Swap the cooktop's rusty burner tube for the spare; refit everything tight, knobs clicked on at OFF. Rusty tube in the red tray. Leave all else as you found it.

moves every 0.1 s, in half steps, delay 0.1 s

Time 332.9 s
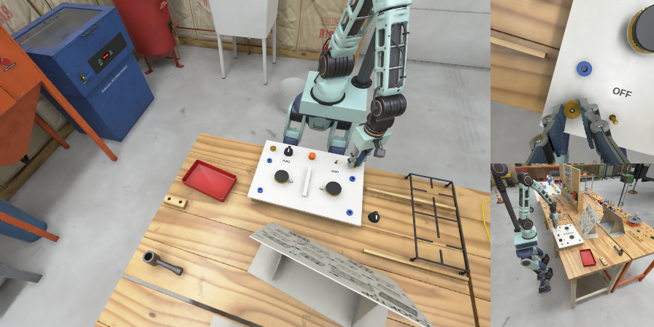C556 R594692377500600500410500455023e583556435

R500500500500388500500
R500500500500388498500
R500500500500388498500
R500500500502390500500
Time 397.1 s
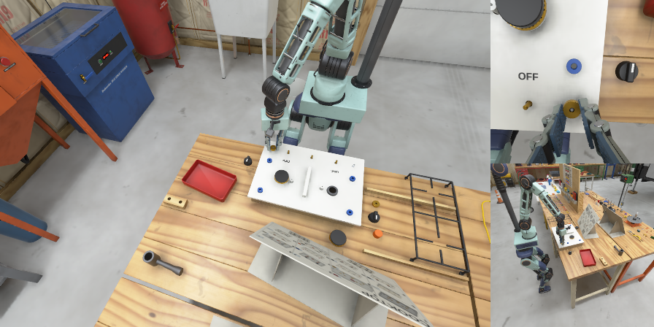C556 R517692401500600500401500487023e564557437

R500500496498390500500
R500500496500390498500
R502500496500388498500
R502500496498388498500
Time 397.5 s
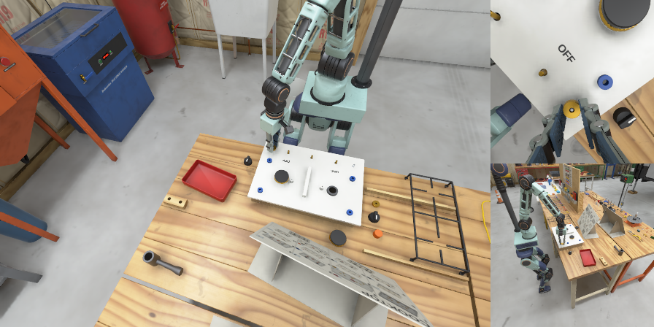C556 R516692401499600500443500418023e562557439

R502500498498388498500
R502500498500390498500
R502500498500396498500
R502500500500434498500
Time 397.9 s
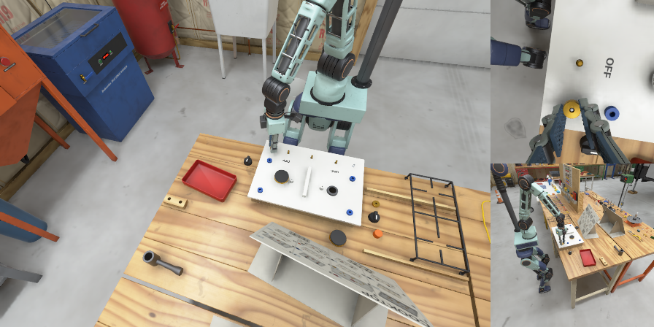C556 R516692400499600500523500403023e560557441

R502500500500476498515
hold
hold
hold
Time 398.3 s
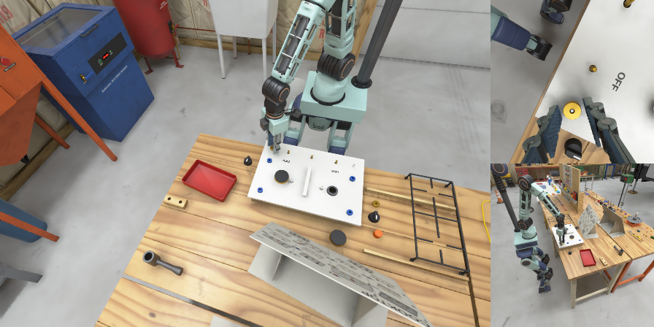C556 R517692400500600500542500409038e559557442

R500502500500510500500
R500500500500548500500e509500491
R500500500500590500500
R500500498500610502500
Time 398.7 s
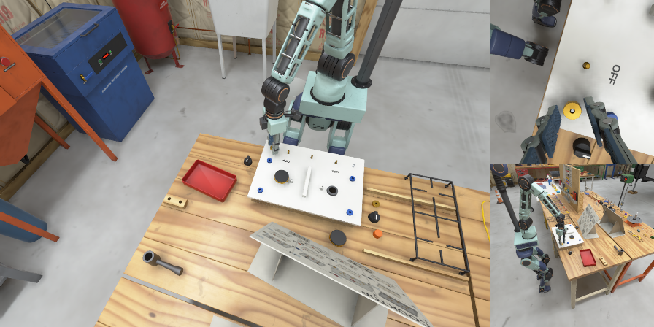C556 R517692400500600500518500402038e560557441

R500500500502610502500
R500500500500612500500
R500500500500614500500
R500500500502612500500
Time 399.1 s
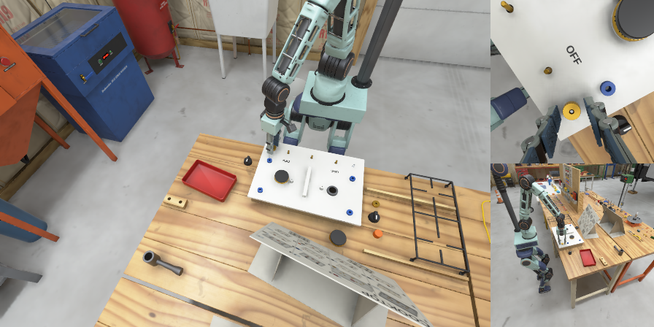C556 R517692400500600500437500422038e562557439

R500500500502612500500
R500500500500612500500
R500500500500612502500
R500500500500614502500
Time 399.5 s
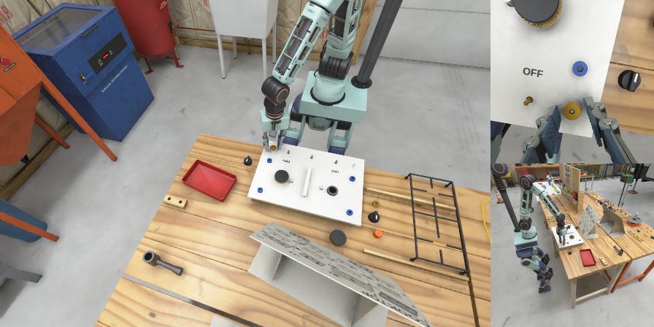C556 R517692400500600500400500496038e563557437

R500500500500612500500
R500500500500614500500
R500500500502612500500e516504481
R502500500500612500500
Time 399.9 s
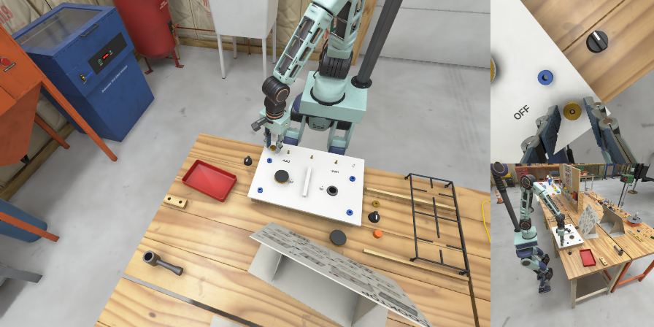C556 R517692400500600500432500573038e566557435

R500500498500612500500
R500500500500612500500
R500500500502612500500
R500500500502612500500
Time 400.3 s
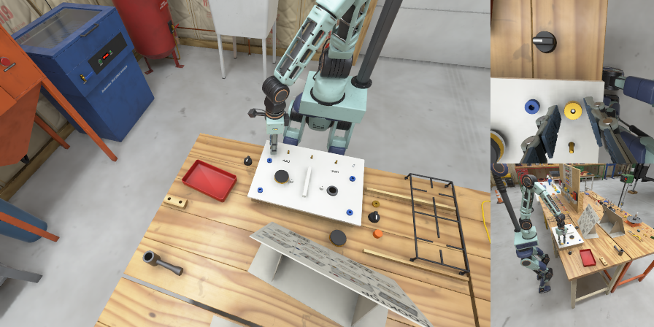C556 R517692400500600500510500600038e569558431

R500500500500614500500
R500500500500612502500e524508474
R500500500500604502474
R500500498500566500500
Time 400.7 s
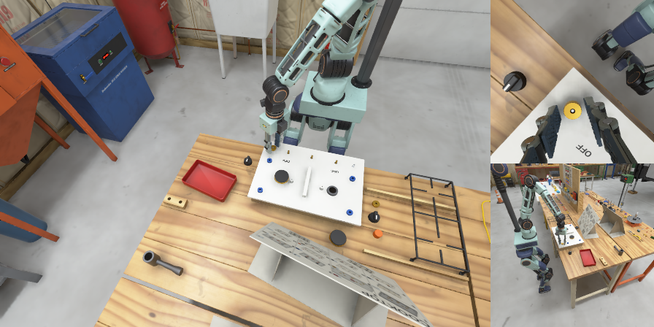C556 R517692400500600500587500550038e574560425

R500500500500522500500
hold
hold
hold
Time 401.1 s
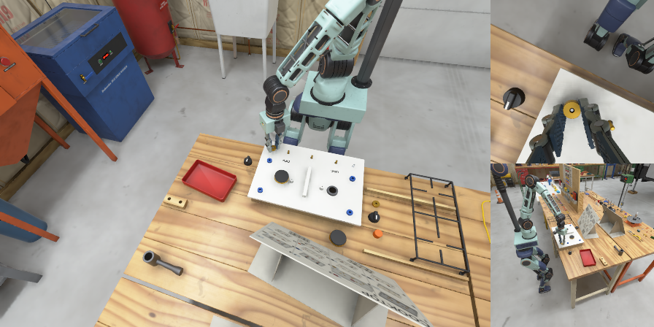C556 R517692400500600500591500541023e575560424

hold
hold
R498500500500452500500
R500500500500404500500
R498500500500388500500
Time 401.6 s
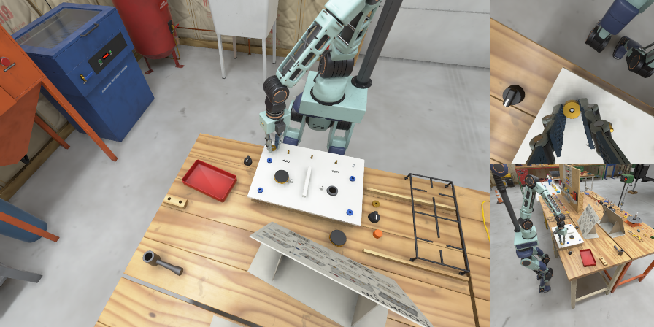C556 R517692400500600500584500554023e574560425

R498500500500386500500
R498500500498386500500
R498500500500388498500
R498500500500388500500
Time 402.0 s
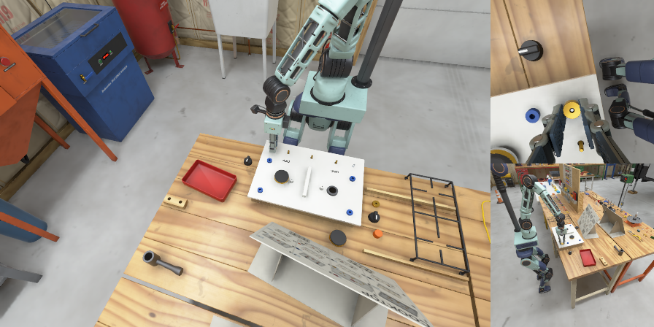C556 R517692400500600500514500599023e569558431

R498500498498386500500
R498500498498386500500
R498500498498388498500
R498500498498388498500
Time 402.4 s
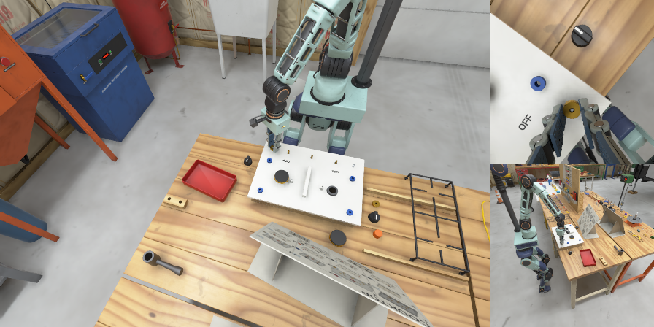C556 R517692401500600500434500576023e566557434

R498500498498386500500
R498500496498386500500
R500500496498388498500
R500500496498388498500
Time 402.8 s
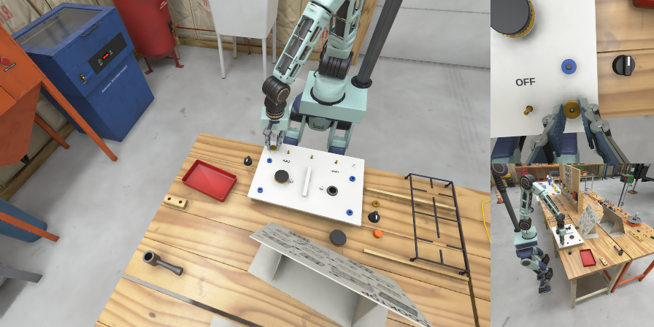C556 R517692401500600500400500500023e564557437

R500500496498386498500
R500500498500386498500
R500500498500386498500
R502500498500386498500
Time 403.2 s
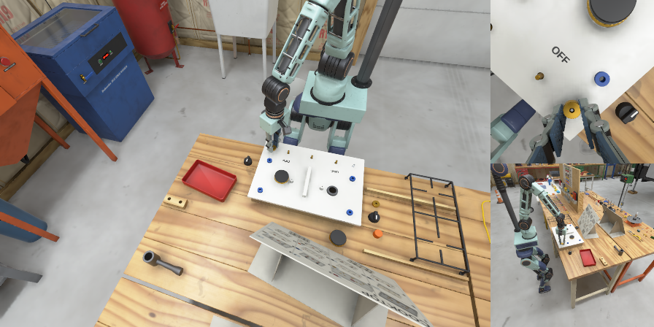C556 R516692401500600500435500424023e562557439

R502500498500396498500
R502500500498436500500
R502500500498478500500
R502498500
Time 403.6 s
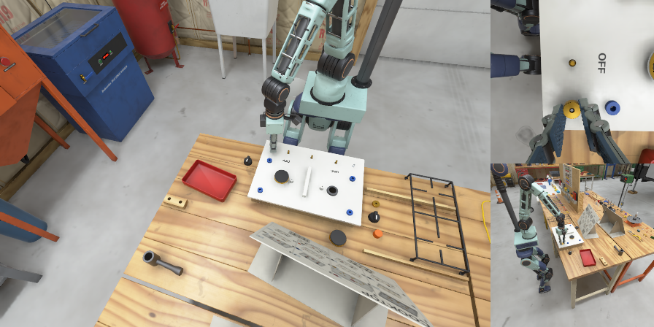C556 R516692400500600500501500400023e560557441

R502496500
R502496500
hold
hold
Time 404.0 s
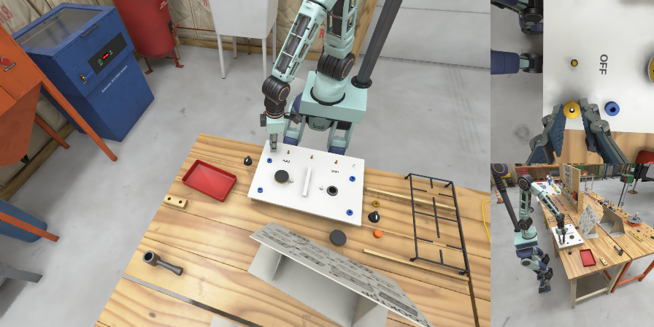C556 R517691400500600500502500400023e560557441

R500492500
R500486500
R500474500
R498464498500504500507
R489460493500528500500
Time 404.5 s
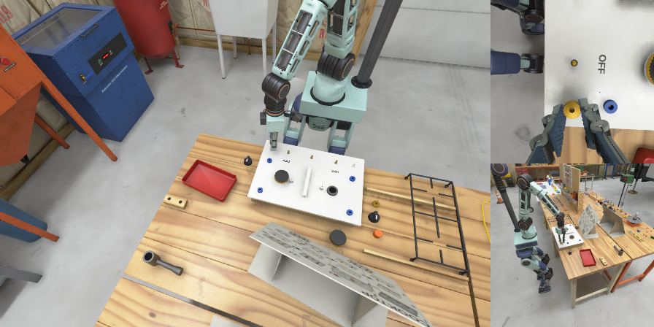C556 R517688400500600500501500400023e562556443

R473464486500556500500
R448476471502574500500
R429492460502582500500e466520447
R420502455500584500500
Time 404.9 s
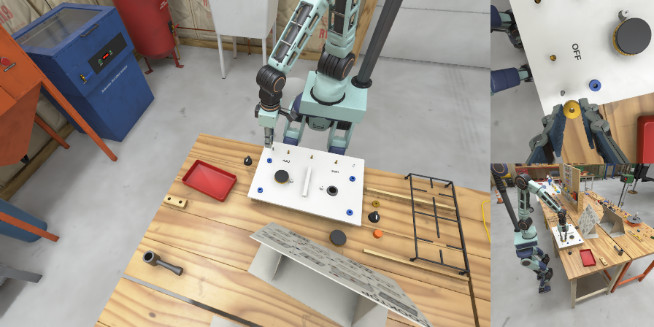C556 R510681397500600500465500406024e562556443

R420502455500586502500
R423504459500586502500
R431512460500584502500
R446532469500584502500
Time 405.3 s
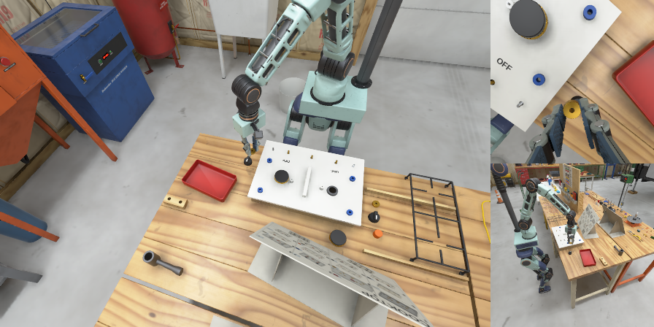C556 R493681387501600501415501447024e553563429

R466552481500586504500
R483570492500584504500
R496580498500576502500
R500580500498548502500
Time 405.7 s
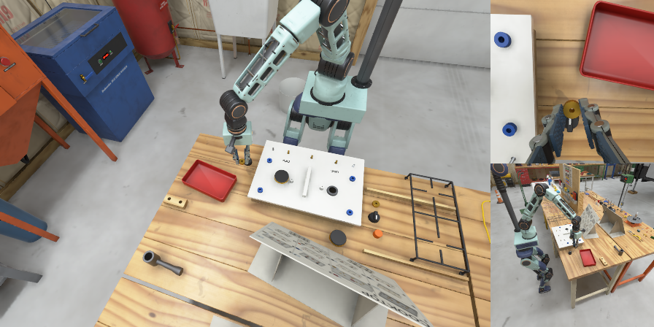C556 R485692383500600501400500508024e547571418

R500570502
R502548502
R500526500
R500510500
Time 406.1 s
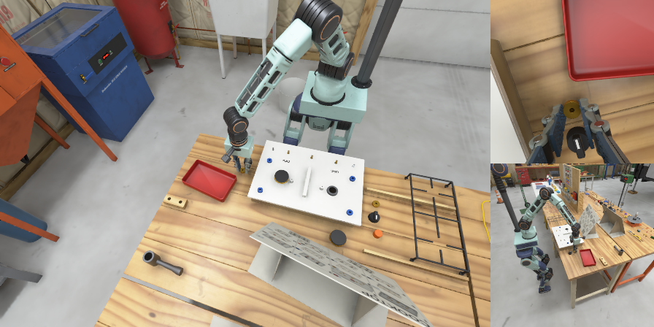C556 R485707383500600500404500529024e542577412

hold
hold
R500502500
R500502500502500500516
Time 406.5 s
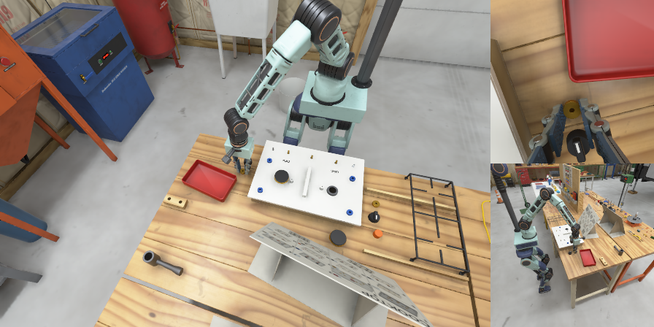C556 R485708383500600499404500529024e542577412

R500500500
hold
hold
R500496500
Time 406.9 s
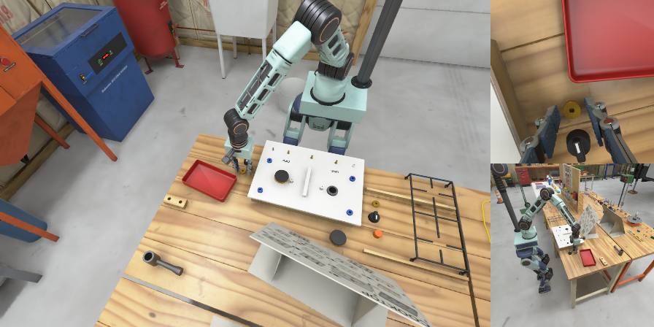C556 R485708383500600500404500529040e542577412

R502478500e512490503
R502454500500498500532e521480512
R500428500500486500500e524470526
R502414498500474498500e525464536
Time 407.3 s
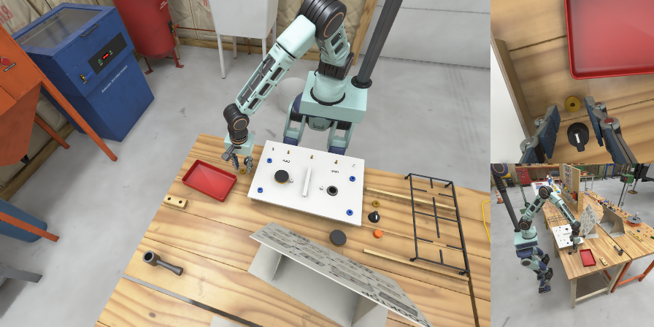C556 R485701383500600500404500527044e544575413

R515416493500468498500e529466535
R533432485500466500500
R561456471500464500500
R584482461500464498500
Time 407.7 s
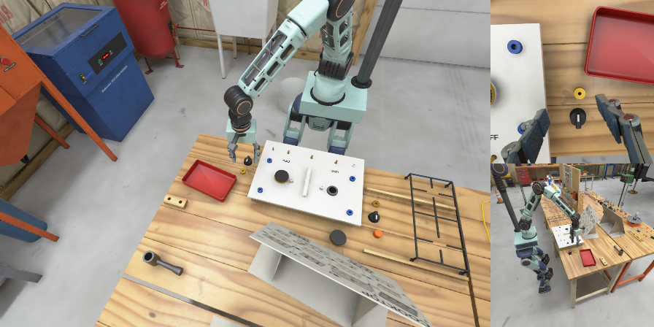C556 R490684380499600499400499503072e551567421

R592496456502464498500
R594500456502466500500
R592500458500468500500
R586500459500470498500
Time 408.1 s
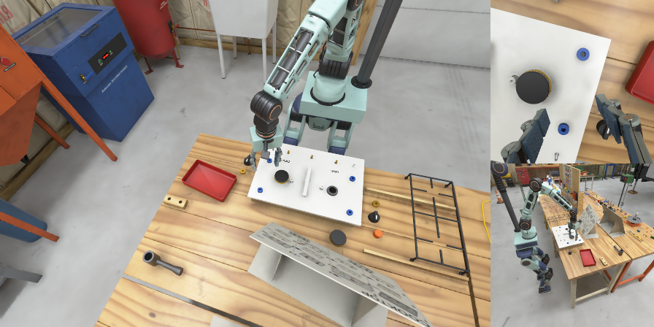C556 R510683371499600500403499476072e560563423

R567500468500476498500
R544502478500484498500
R521500490498492498500
R506500499
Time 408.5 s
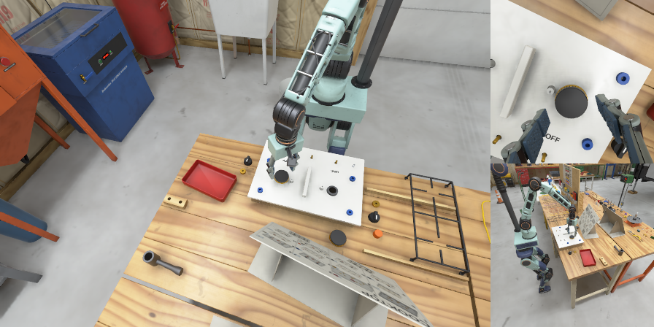C556 R523683364500600500408500461072e565562423

R500500500500500500500
hold
hold
R500516502
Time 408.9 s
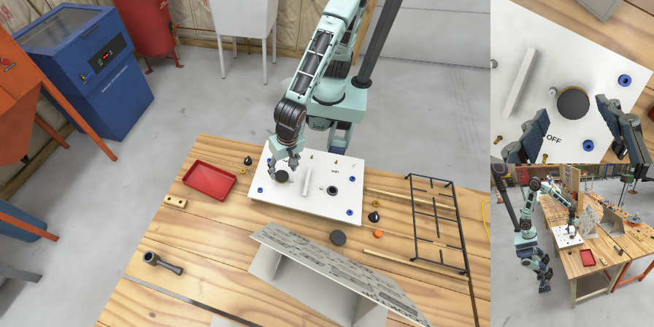C556 R524683364500600500408500461072e565562423

R498530502
R498540500
R500538500
R500528500
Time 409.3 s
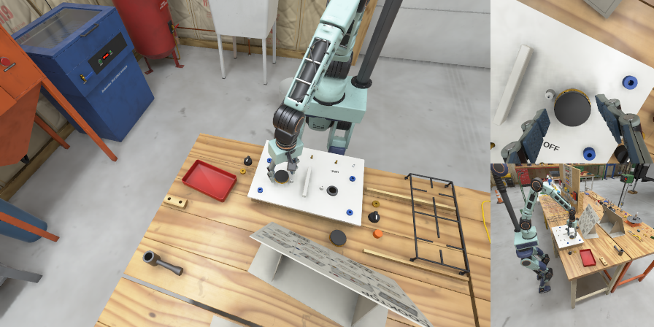C556 R523689364500600500408500461072e563564421

R500518500
R500510500
hold
hold
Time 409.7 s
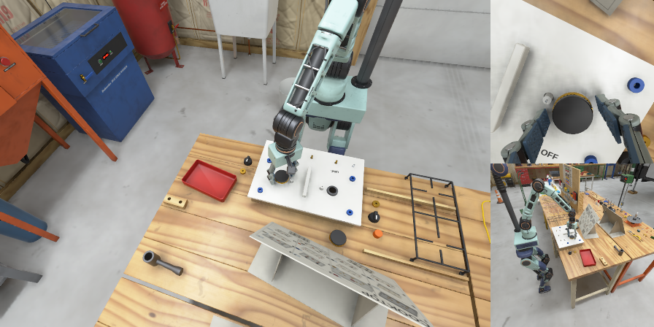C556 R523693364500600500408500461072e562565418

R500500500500500500475
hold
hold
hold
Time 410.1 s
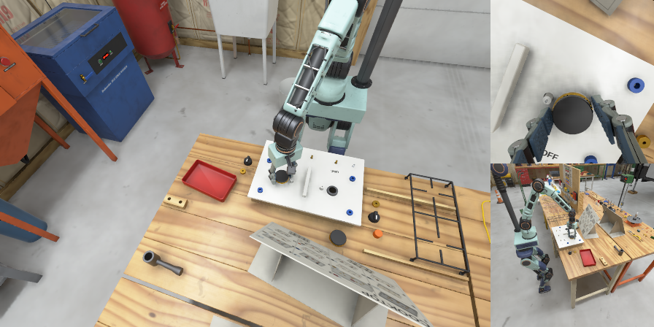C556 R523693364500600500408500461055e562565418

hold
hold
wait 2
R500494500
R500486500
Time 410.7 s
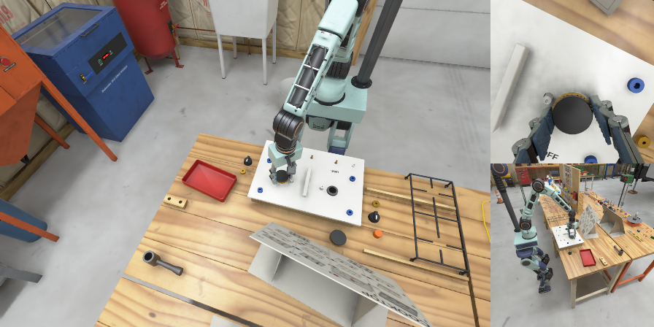C556 R523693364500600500408500461054e562565418

R500472500
R498460498500502500500
R483454484500512500500
R467460469500522500500
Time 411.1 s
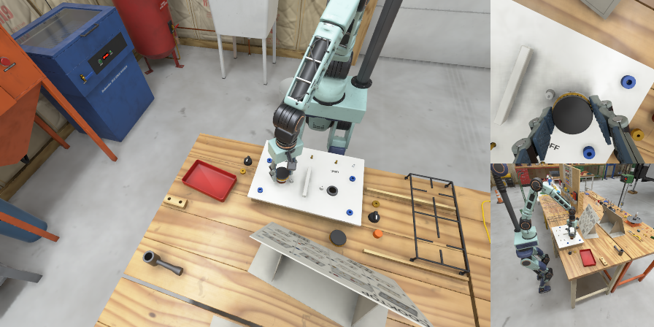C556 R523686364500600500407500462054e564564421

R446476453500528500500
R429492440500530500500
R423500435500530500500
R423502435498530502500e467554439
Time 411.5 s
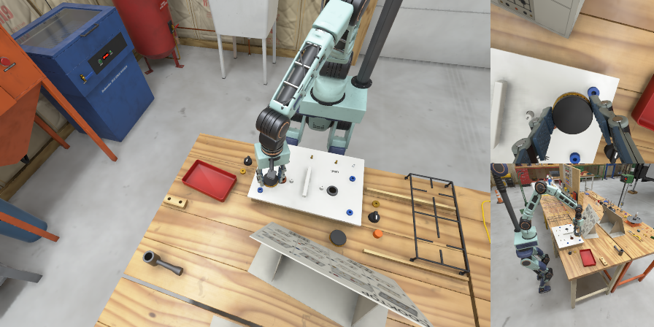C556 R508682351501600501401501486054e557571411

R423500435498530502500
R427504435498530502500
R436520446498532502500
R451542458498532502500
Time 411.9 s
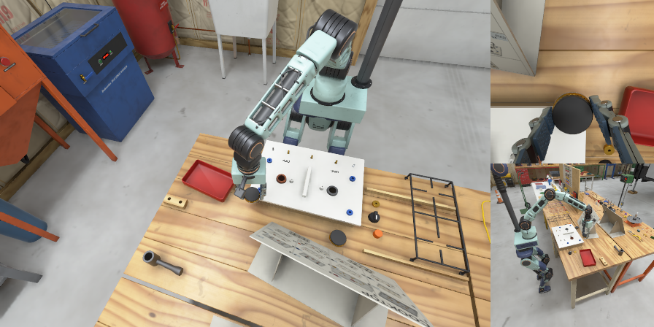C556 R493683339501600501400501506054e551582401

R472568475498532502500
R489584489498528502500
R498584498500516502500
R502572500
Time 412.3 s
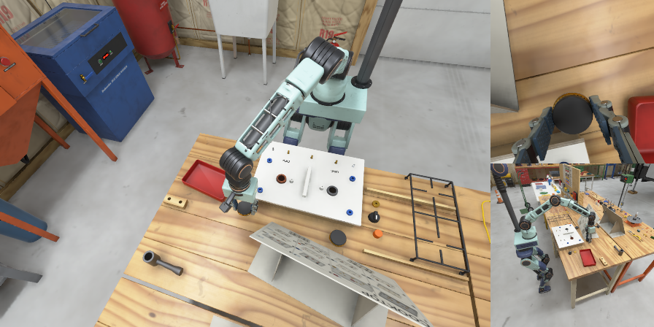C556 R488699335501600500404501528054e545595394

R502548502
R500526502
hold
hold
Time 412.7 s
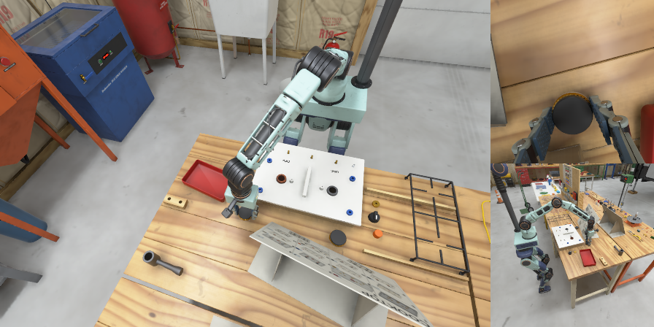C556 R488708335500600500404500529054e543599391

R500504500500500500518
hold
hold
hold
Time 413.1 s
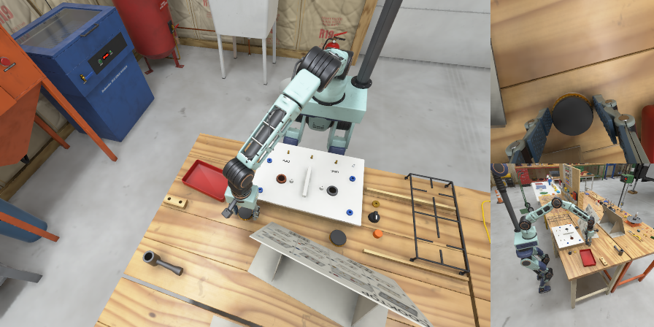C556 R488708334500600500404500529070e543599391

R502496500
R500482500
R500466500
R500458500
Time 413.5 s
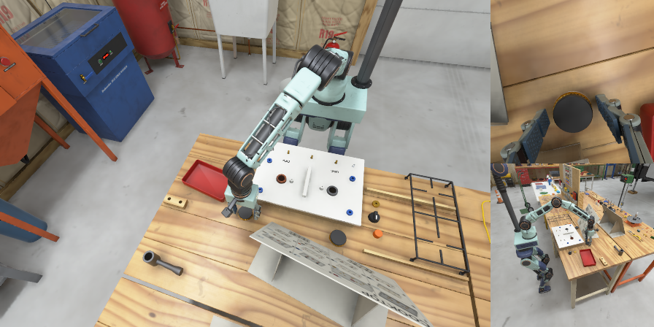C556 R488706335500600500404500529072e543599392

R500456500500500500462
R500440500
R506424503
R527426514
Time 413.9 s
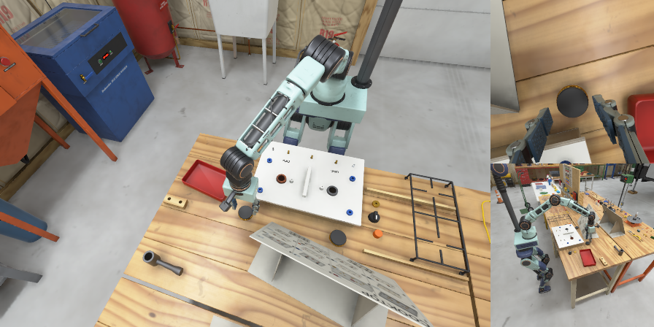C556 R488693335500600500404500529057e545594394

R552440529
R573466538
R587490544e561440535
R590500548e561446537
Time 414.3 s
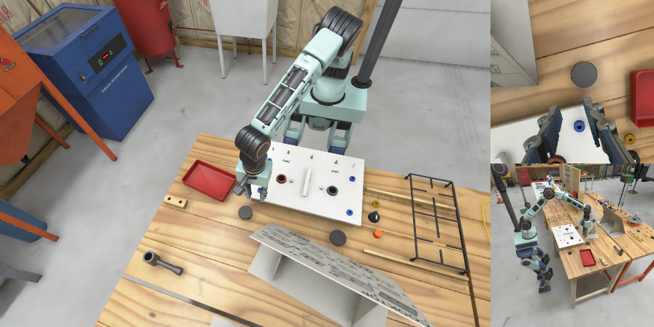C556 R501683341500600499404500529034e554581401

R592500548
R592500548
R592502548
R590500548
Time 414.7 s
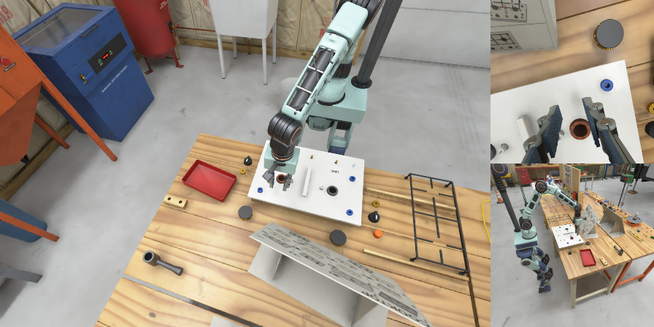C556 R521683351499600499404500529034e566569411

R588500548
R586500546
R581500543
R561500533
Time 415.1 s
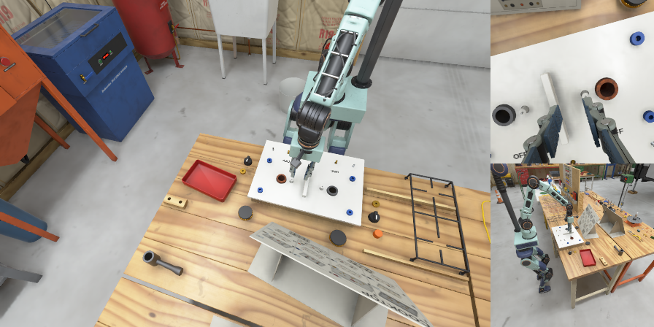C556 R541683362499600499404499529034e575561423

R540502522
R521502510
hold
hold
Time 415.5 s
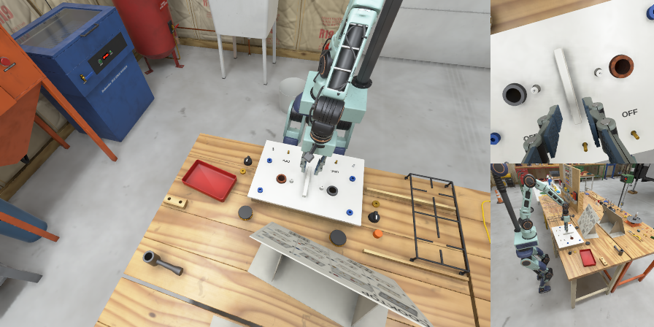C556 R549683366499600500404500529034e578559429

hold
R500514500
R500530500
R500540500
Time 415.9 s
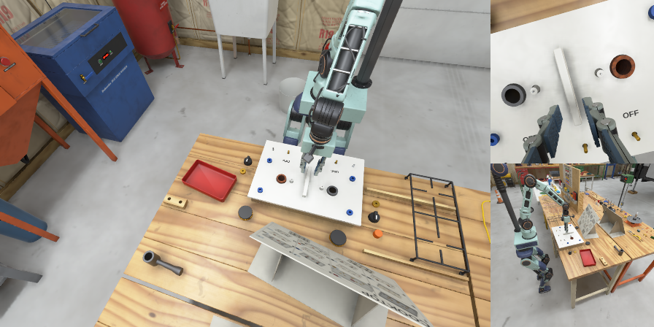C556 R549685366500600500404500529034e578559428

R500538500
R500530500
R500518500498502500500
R500508502
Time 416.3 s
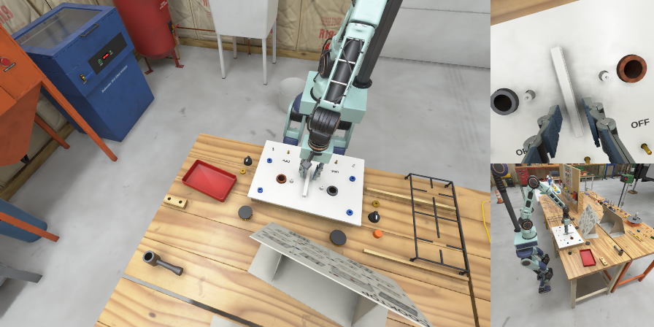C556 R549693366500600500404500529034e577561422

R500502502500500500500
hold
hold
R500500500500500500466
hold
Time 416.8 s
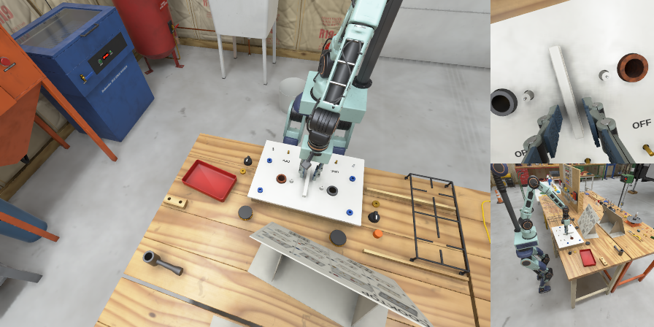C556 R549693366500600500404500529034e577561422

hold
hold
hold
hold
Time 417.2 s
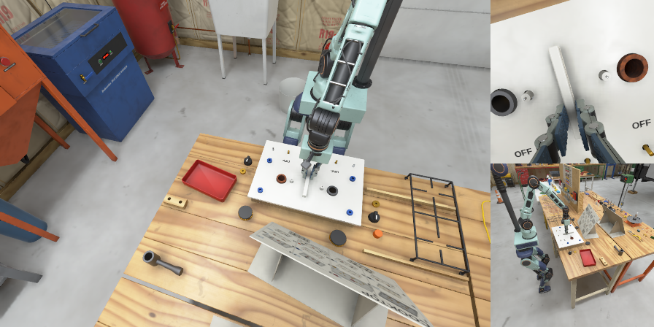C556 R549693366500600500404500529014e577562422

hold
hold
R500490500
R500478500
R498450498
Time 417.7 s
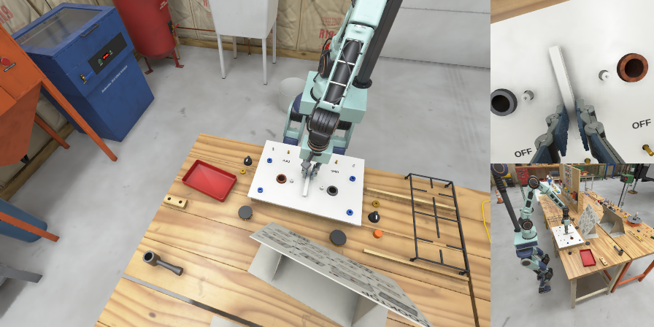C556 R549693366500600500404500529013e577561422

R504430496
R533428487
R566446476
R589472468
